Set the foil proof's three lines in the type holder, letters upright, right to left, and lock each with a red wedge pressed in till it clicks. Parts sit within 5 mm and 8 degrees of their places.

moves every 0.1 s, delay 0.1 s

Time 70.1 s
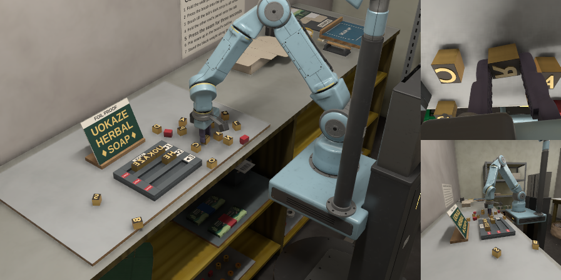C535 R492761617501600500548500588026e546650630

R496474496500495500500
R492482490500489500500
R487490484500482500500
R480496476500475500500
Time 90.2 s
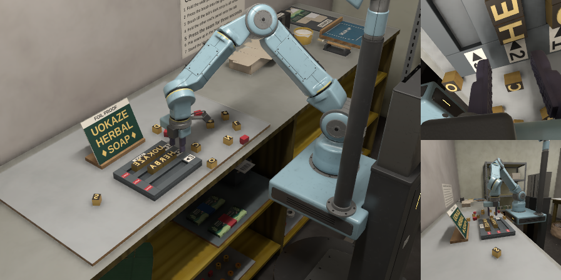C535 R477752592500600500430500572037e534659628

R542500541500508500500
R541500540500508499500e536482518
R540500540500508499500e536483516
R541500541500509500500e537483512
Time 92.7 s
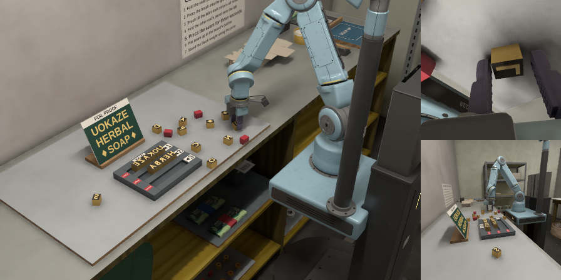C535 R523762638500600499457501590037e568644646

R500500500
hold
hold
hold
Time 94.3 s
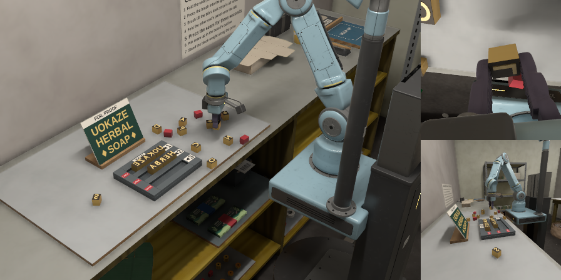C535 R501749618500600500534500594026e560642631

R463500467500538500500
R463499468500537500500
R463499468500537500500e472514480
R463500468500538500500
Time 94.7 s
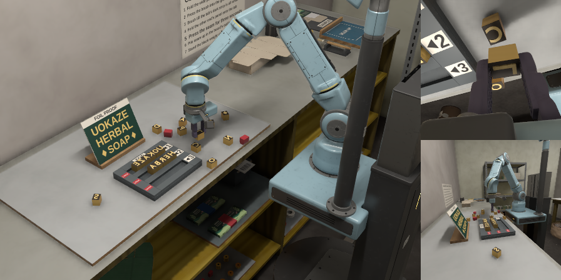C535 R484749604501600500579500561026e547646622

R464500468500538500500
R464500467500538501500
R463500468500537501500
R463500468500537500500
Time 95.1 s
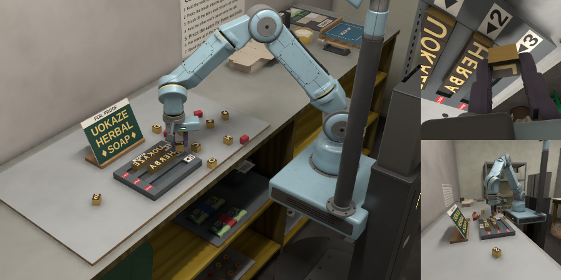C535 R468749589500600500600500509026e536653611

R464501468500537500500
R465502469500536501500
R470503474500531501500
R477504480500524501500
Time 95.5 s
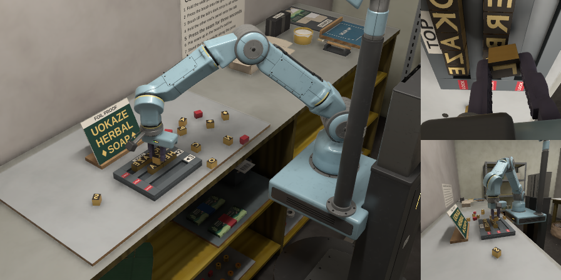C535 R453750575500600500590500456026e525663598

R485504488500515501500
R492503494499507500500
R497501499499503500500
hold
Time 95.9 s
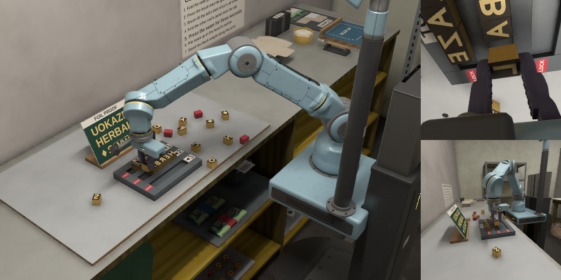C535 R447751571500600500579500439026e520670591

hold
R501505500501499500500
R501511501
R500512501e496505503
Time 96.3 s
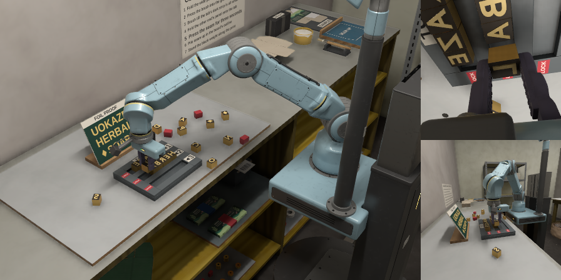C535 R447754571500600501579501439026e520671591

R500509501
R500507501
R501507500
R501506501
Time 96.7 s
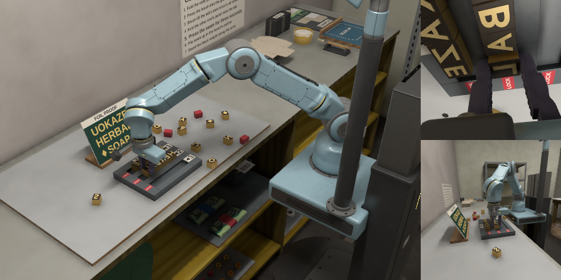C535 R447757571500600501579501439026e519672592

R501504500
R500502500
hold
R500500500
hold
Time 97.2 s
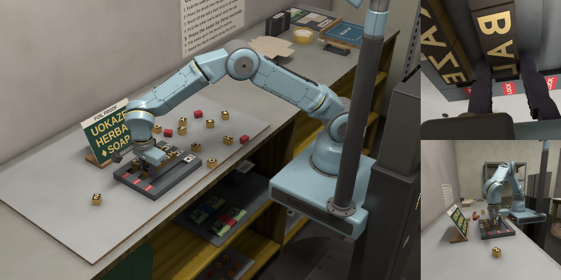C535 R448759571500600501579500439026e518673592

R500500500500500500510
R500500500500500500506
hold
hold
hold
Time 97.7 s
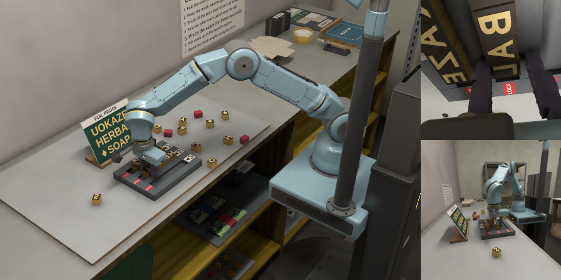C535 R448759571500600501579501439032e518673592

hold
R500495500
R500489501
R502486504500499500500
R505488509500497500505
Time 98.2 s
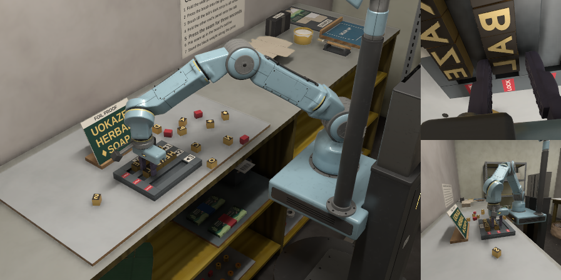C535 R448756571500600501579500439032e519672592

R512491519500494500500
R519495529500491500500
R525498540500487499500
R530499547500484499500
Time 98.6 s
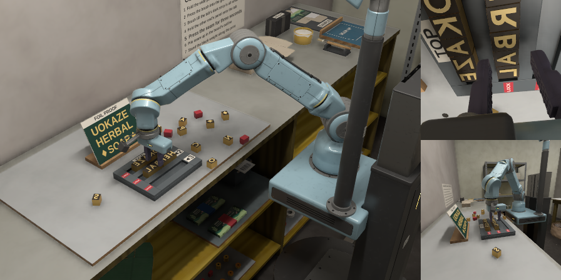C535 R453752579500600501584501446037e524665597

R533500550500483500500e522477535
R533500550500483500500e523480535
R533500551500483499500e524483533
R533500550500483499500
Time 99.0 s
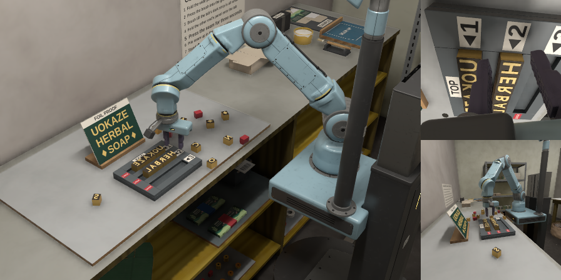C535 R466752601500600501595500469037e533656612

R533500551500483500500
R532500550500483500500
R533502550500484499500
R532504548500484499500
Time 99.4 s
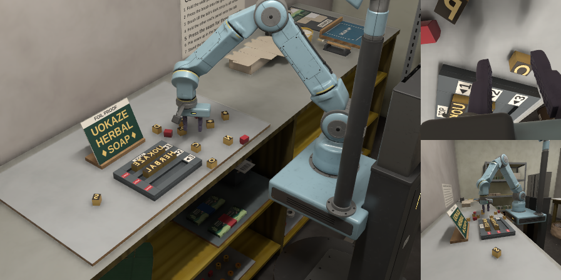C535 R480752623500600500600500495037e544650624

R527507541500486500500
R521508532500489500500
R513507520500493500500
R507506510e503502510
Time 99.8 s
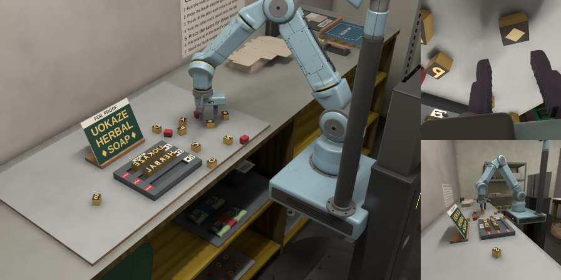C535 R493755642500600500599500517037e551648635

R502503504501499500500
hold
hold
R500500500
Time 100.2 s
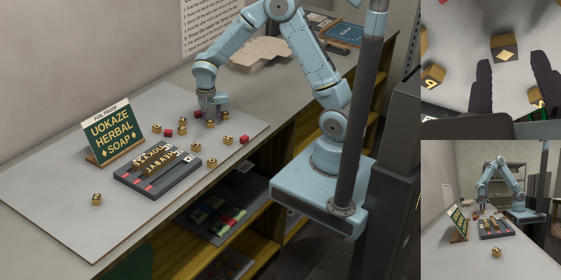C535 R494757643500600500598500519037e552648637

R500501500
R500506500499501499500
R500511500
R500513500
R500512500
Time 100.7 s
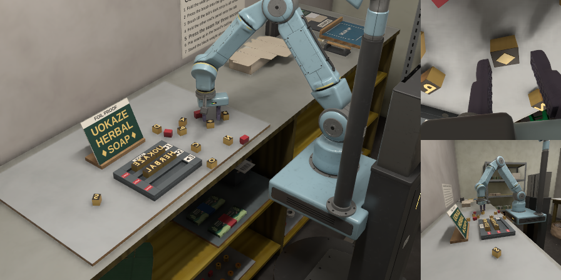C535 R494760643501600499598499518037e549650638

R500508500
hold
hold
R500500500500500500463
